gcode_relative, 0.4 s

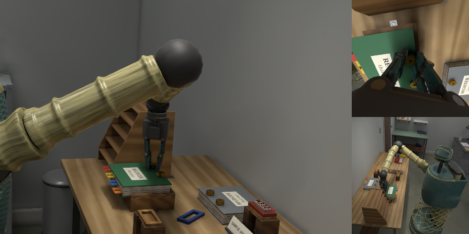R 669 -28 904, 0 0 -100, 78 -63 0, 22. Base. Camera -252 -1543 1467, 54 81 -22, 84 -53 7

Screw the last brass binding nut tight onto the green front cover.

G91 G1 X0.0 Y0.0 Z0.0 A-0.5 B-0.4 C-46.0 S0.4
